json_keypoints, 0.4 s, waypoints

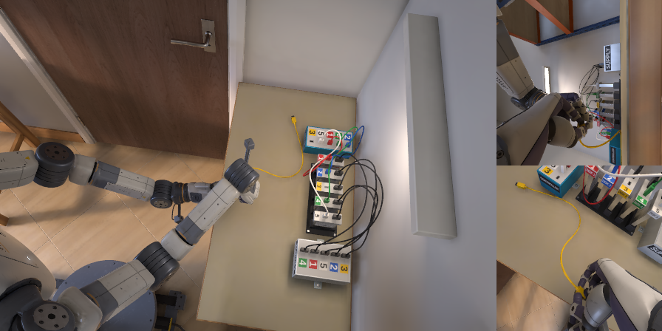R 617 -234 875, -14 58 -81, 43 -70 -57, 3, tips 18 33 106, 19 59 107, 7 45 62, -10 43 56, -22 42 51. L 607 -236 880, 89 -39 -23, 19 78 -59, 0, tips 15 -40 124, 16 -59 125, 7 -44 65, -10 -40 58, -22 -40 52. Base. Camera 276 -483 2000, 35 21 -91, 60 -80 4
{"right": {"points": [633.5, -302.8, 972.0, 612.0, -225.5, 882.0, 621.9, -242.0, 868.5], "thumb": [18.2, 33.4, 106.4], "index": [18.8, 58.7, 107.1], "middle": [6.6, 45.1, 62.4], "ring": [-10.4, 43.2, 55.6], "little": [-22.1, 42.2, 50.9]}, "left": {"points": [499.6, -189.3, 906.8, 608.7, -228.1, 873.8, 604.8, -243.8, 885.6], "thumb": [15.5, -40.3, 123.9], "index": [15.9, -59.2, 125.0], "middle": [6.8, -43.7, 64.8], "ring": [-9.6, -40.4, 57.8], "little": [-21.5, -40.5, 52.0]}, "base": [0.0, 0.0, 0.000]}

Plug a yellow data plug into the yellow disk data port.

{"right": {"points": [633.9, -303.0, 972.3, 611.5, -224.5, 883.3, 623.0, -243.4, 867.8], "thumb": [18.2, 29.8, 107.4], "index": [18.4, 61.9, 107.2], "middle": [6.7, 44.4, 63.1], "ring": [-10.6, 43.5, 55.3], "little": [-21.7, 42.2, 51.0]}, "left": {"points": [499.4, -189.3, 906.8, 608.6, -227.9, 873.6, 604.6, -244.1, 885.7], "thumb": [17.2, -55.9, 117.9], "index": [18.4, -44.0, 119.2], "middle": [6.8, -44.1, 63.8], "ring": [-10.1, -41.7, 56.5], "little": [-21.4, -41.0, 51.4]}, "base": [0.0, -0.1, 0.000]}
